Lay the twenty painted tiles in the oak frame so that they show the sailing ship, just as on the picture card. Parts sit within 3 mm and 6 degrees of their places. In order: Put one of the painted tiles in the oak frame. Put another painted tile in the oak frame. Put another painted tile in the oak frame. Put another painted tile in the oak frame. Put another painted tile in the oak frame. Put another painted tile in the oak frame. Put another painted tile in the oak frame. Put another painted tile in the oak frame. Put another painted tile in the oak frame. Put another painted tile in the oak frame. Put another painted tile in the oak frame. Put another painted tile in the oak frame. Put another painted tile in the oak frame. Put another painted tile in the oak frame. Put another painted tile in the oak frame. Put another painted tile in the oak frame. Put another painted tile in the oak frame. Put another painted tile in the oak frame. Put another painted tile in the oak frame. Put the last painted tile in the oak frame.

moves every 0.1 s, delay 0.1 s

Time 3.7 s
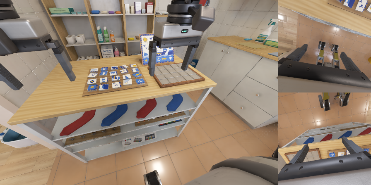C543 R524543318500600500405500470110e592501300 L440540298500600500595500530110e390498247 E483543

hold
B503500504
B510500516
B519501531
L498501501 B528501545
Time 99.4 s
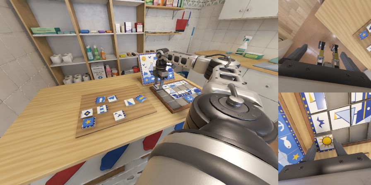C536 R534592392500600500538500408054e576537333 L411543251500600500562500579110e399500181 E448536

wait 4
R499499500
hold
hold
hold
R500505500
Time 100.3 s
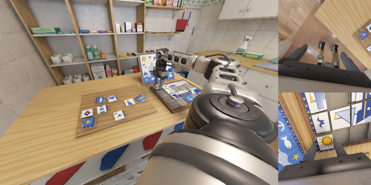C536 R533592392500600500538500408054e576537333 L411543251500600500562500579110e399500181 E448536

R501509500
R501509500
R501507500
R500505500
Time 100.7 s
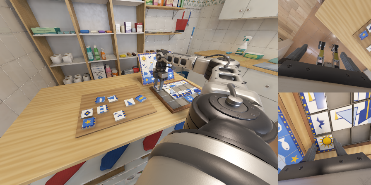C536 R534595392500600500538500408054e576538333 L411543251500600500562500579110e399500181 E448536

R500503499500500500512
hold
hold
R500501501
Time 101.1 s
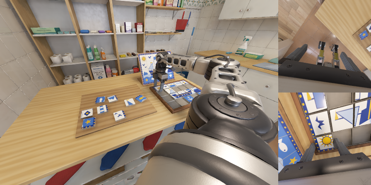C536 R534596391500600500538500408066e576538333 L411543251500600500562500579110e399500181 E448536

R500500501
R500495500
R500490500500499500500
R496486498500494500500
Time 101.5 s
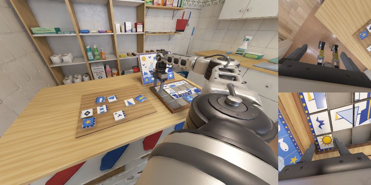C536 R534595391500600500538500408066e576538333 L411543251500600500562500579110e399500181 E448536

R489485496500487500500
R481487493500478499500
R475489491500470500500
R469494489500462500500
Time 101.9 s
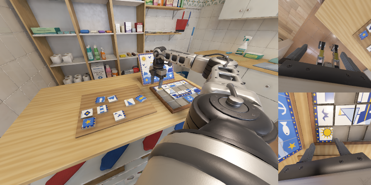C536 R527589389500600500561500421066e575537334 L411543251500600500562500579110e399500181 E448536

R464498487500456500500
R462500487500454500500
R462501487500454500500
R463501486500453500500e481497510 Le500501500
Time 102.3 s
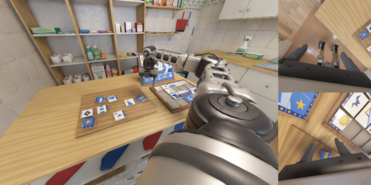C536 R512588384500600500597500476066e569538338 L411543251500600500562500579110e399500181 E448536

R463500486500453500500
R462499486500453500500
R462500486499454500500
R462500487500454500500
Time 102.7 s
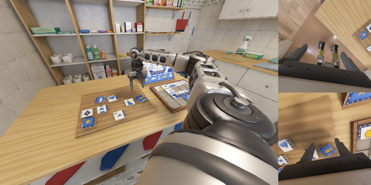C536 R495587377501600500589499546066e559537342 L411542251500600500562500579110e399500181 E448536

R463501487500453500500
R463502486500453501500
R462504486500453501500
R462507486500453500500e469500504
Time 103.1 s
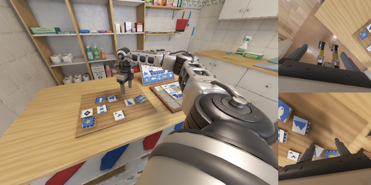C536 R478588371500600500536500593066e547537346 L411542251500600500562500579110e399500181 E448536

R463509487500455500500e468500504
R467509489500460500500e472502503
R473508490500466500500e476502501
R480505493500475500500
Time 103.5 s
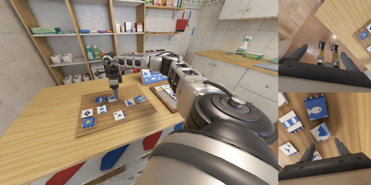C536 R463592366500600500472500596066e534538347 L411543251500600500562500579110e399500181 E448536

R487502495500483501500
R494502498500491501500
hold
R500500500
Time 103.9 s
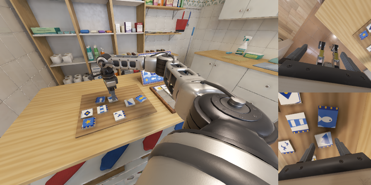C536 R458593364500600500452500588066e528538347 L411542251500600500562500579110e399500181 E448536

hold
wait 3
R499508499
R499515499
R500513499
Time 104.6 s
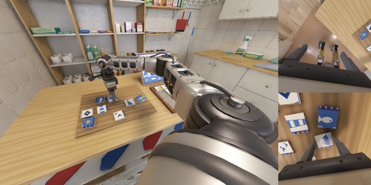C536 R457595364500600500452500588066e528539347 L411542251500600500562500579110e399500181 E448536

R500507500500500499479
hold
hold
hold
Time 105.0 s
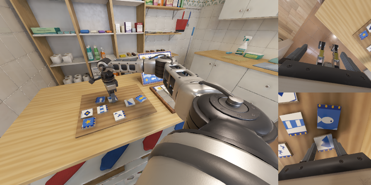C536 R457598364500600500452500588054e527540347 L411542251500600500562500579110e399500181 E448536

hold
R500495500
R501489500500501500500
R505485500500506501500
R512484500500513501500
R521484500500522500500
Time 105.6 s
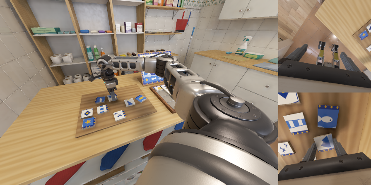C536 R458594364500600500455500590054e529539347 L411542251500600500562500579110e399500181 E448536

R528485500499530500500
R536489500499538500500
R541493500500544499500
R543497499500547499500
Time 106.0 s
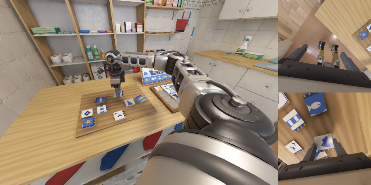C536 R471588364500600500499500600054e541537347 L411542251500600500562500579110e399500181 E448536

R544499499500547500500
R544500500500547500500
R543500500499547500500
R543500500499547500500
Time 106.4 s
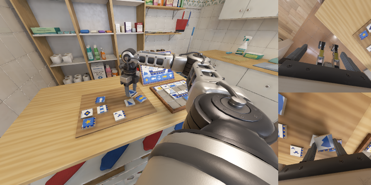C536 R490587364500600501565500576054e559537342 L411542251500600500562500579110e399500181 E448536

R543500500500547499500
R543500500500547499500
R543500500500547500500
R543500500500547500500e531502476
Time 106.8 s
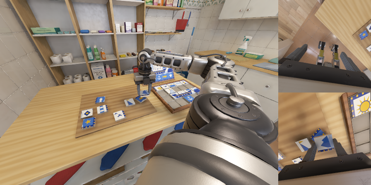C536 R509587364500600500599500514054e575537334 L411542251500600500562500579110e399500181 E448536

R543500500499547500500e527505475 Le500502500
R543503500499547500500e525503473
R542506500500546499500e523501473
R538508500500540499500e519502476
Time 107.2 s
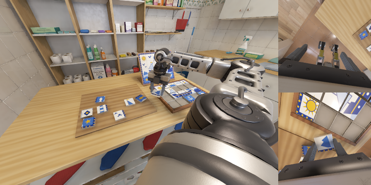C536 R529587364499600500583500444054e588538322 L411542251500600500562500579110e399500181 E448536

R532508500500534500500
R523506500500525500500
R515503500500516499500
R507501500500508499500
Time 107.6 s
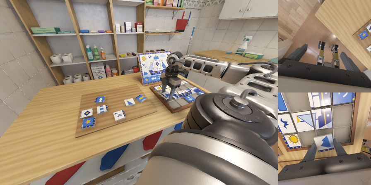C536 R543591363499600500544500410054e595538313 L411542251500600500562500579110e399501181 E448536

R502500500
hold
R500500500500500500500
hold
hold
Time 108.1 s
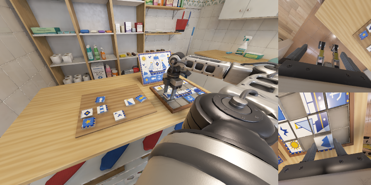C536 R545591363500600500537500407054e595538312 L411542251500600500562500579110e399500181 E448536

R500505500
R500510501500499500500
R500510501
R500507500
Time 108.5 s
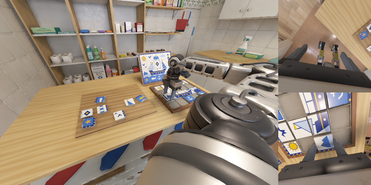C536 R545594364500600500538500407054e595538312 L411542251500600500562500579110e399500181 E448536

R500505500
R500503500500500500512
hold
hold
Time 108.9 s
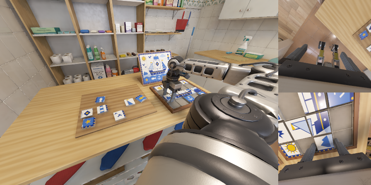C536 R545596364500600500538500408066e595538312 L411542251500600500562500579110e399500181 E448536

hold
hold
R500495500
R499490500
R493486499500495500500
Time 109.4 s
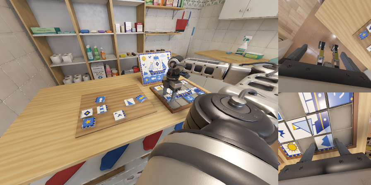C536 R545594364500600500538500408066e595538312 L411542251500600500562500579110e399500181 E448536

R485485498500489500500
R474486497500481500500e490502513
R465488495500474500500e485503520
R456493494500467500500e479501526
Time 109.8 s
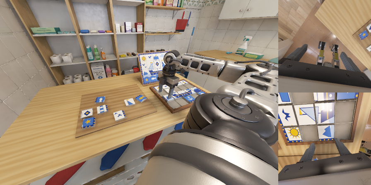C536 R536588363500600500557500418066e593538316 L411542251500600500562500579110e399501181 E448536

R450499494500463500500
R447501493500461500500
R446501493500460500500
R446504493499460501500
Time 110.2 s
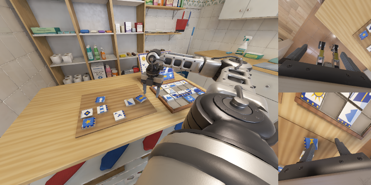C536 R514587360501600500593500463066e581538329 L411542251500600500562500579110e399500181 E448536

R448509493499461501500
R454511494500466500500
R461510495501472500500
R472507496500479501500
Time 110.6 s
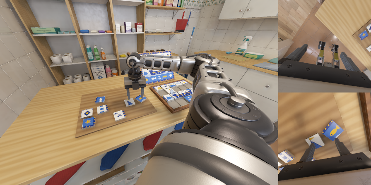C536 R492591357501600500598499518066e564538340 L411542251500600500562500579110e399500181 E448536

R482504498500486501500
R491502499500493501500
hold
hold
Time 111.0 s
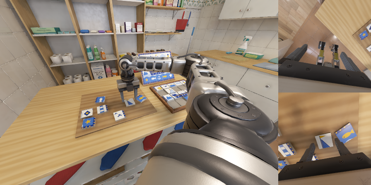C536 R485593356500600500593500536066e556538343 L411542251500600500562500579110e399500181 E448536

hold
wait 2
R500508500
R500515499e499500501
R500513499e499498501
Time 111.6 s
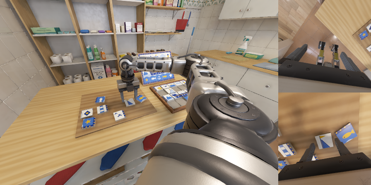C536 R485594356500600500594500535066e556539343 L411542251500600500562500579110e399501181 E448536

R500507500500500500479e499500500
R500503500
hold
hold
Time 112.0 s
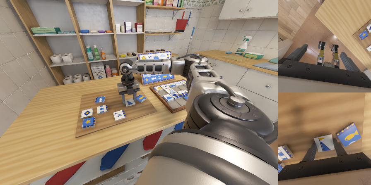C536 R485598356500600500594500535054e556538344 L411542251500600500562500579110e399501181 E448536

R500500500
R500496500
R501490501
R508486503
R517484507
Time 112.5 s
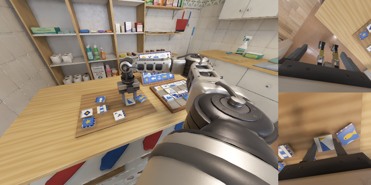C536 R486595356500600500594500535054e556538343 L411542251500600500562500579110e399500181 E448536

R529484512500499500500
R540485516
R550488521
R558493524
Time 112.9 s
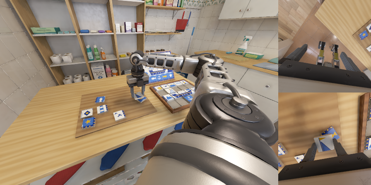C536 R500588362500600500593500536054e566537339 L411542251500600500562500579110e399500181 E448536

R562497525
R561499525
R561500525501499499500
R561500525e521502481
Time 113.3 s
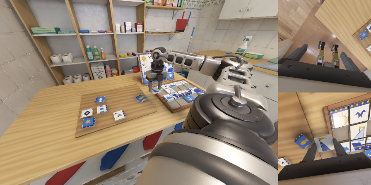C536 R527587373500600500593501536054e582537329 L411542251500600500562500579110e399500181 E448536

R561500525e516502484
R561500525e511501488
R561500525500499500500e507500493
R560502524e502500498
